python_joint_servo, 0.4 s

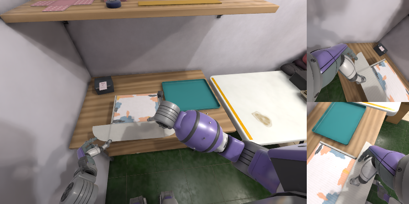R joints 27 28 -50 119 14 -100 155, 371 -70 903, 38 53 -76, 5 -83 -55, 45, tips 15 6 124, 15 88 126, 6 44 74, -10 40 66. L joints -29 22 -16 130 -37 -47 140, 305 186 910, 74 -46 -49, -38 -89 25, 44, tips 15 -6 124, 15 -87 125, 7 -43 74, -10 -40 66. Torso joints 535. Base. Head -9 52. Camera 83 -11 1424, 61 -9 -78, -15 -99 0
right.servo_j([0.478, 0.482, -0.878, 2.077, 0.248, -1.748, 2.709])
right.gripper.move(0.045)
right.move_thumb(0.015, 0.006, 0.124)
right.move_index(0.015, 0.088, 0.126)
right.move_middle(0.006, 0.044, 0.074)
right.move_ring(-0.010, 0.040, 0.066)
left.servo_j([-0.506, 0.389, -0.272, 2.271, -0.646, -0.816, 2.444])
left.gripper.move(0.044)
left.move_thumb(0.015, -0.006, 0.124)
left.move_index(0.015, -0.087, 0.125)
left.move_middle(0.007, -0.043, 0.074)
left.move_ring(-0.010, -0.040, 0.066)
torso.move(0.535)
base.move(0.000, 0.000, 0.000)
head.move(-0.151, 0.901)

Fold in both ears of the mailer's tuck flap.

right.servo_j([0.415, 0.633, -0.818, 2.168, 0.286, -1.727, 2.683])
right.gripper.move(0.044)
right.move_index(0.015, 0.087, 0.126)
right.move_middle(0.006, 0.044, 0.073)
left.servo_j([-0.222, 0.519, -0.282, 2.307, -0.142, -1.242, 2.223])
left.move_thumb(0.015, -0.007, 0.124)
torso.move(0.534)
head.move(-0.149, 0.901)
